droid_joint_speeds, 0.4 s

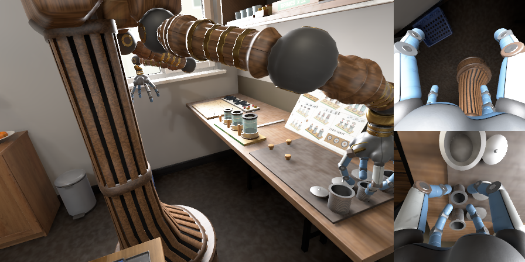R joints 87 80 -111 87 81 -69 -30, 532 -691 77, 0 0 -100, 83 56 0, 60, tips 0 -40 179, 39 0 179, 0 40 179, -40 0 179. L joints 8 68 92 121 -69 -100 56, 267 686 210, 0 0 -100, 100 7 0, 195, tips 0 110 179, 110 0 179, 0 -110 179, -110 0 179. Torso joints 392. Base. Camera -200 -908 570, 45 80 -39, 84 -52 -12

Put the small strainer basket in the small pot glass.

[-0.01, -0.02, -0.01, -0.02, -0.01, 0.01, -0.01, 0.79, 0.000, 0.027, -0.001, -0.027, 0.000, -0.001, 0.000, -0.027, 0.001, 0.029, 0.000, 0.000, 0.00, 0.00, 0.00, 0.00, 0.00, 0.00, 0.00, 0.00, 0.000, 0.000, 0.000, 0.000, 0.000, 0.000, 0.000, 0.000, 0.000, 0.000, 0.000, 0.000, 0.000, 0.000, 0.000, 0.000]
